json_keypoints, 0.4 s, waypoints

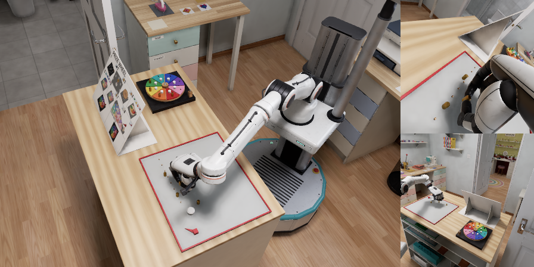R 780 -134 49, -1 -6 -100, -17 -98 6, 0, tips 24 51 154, 26 78 156, 9 63 89, -14 60 80, -31 59 72. Base. Camera 1360 394 1267, -52 -40 -75, -65 75 5
{"arm": {"points": [781.0, -126.3, 168.3, 781.5, -124.2, 47.9, 778.0, -143.9, 49.2], "thumb": [24.3, 50.6, 153.9], "index": [26.3, 78.4, 156.3], "middle": [9.1, 62.6, 89.4], "ring": [-13.9, 59.5, 79.7], "little": [-31.2, 59.0, 72.3]}, "base": [0.0, 0.0, 0.000]}

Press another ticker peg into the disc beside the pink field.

{"arm": {"points": [713.2, -189.5, 192.9, 713.2, -187.3, 72.5, 709.1, -207.1, 73.8], "thumb": [25.8, 61.9, 149.5], "index": [27.9, 67.8, 150.6], "middle": [9.1, 63.3, 88.9], "ring": [-14.5, 60.4, 79.0], "little": [-30.6, 59.2, 72.6]}}
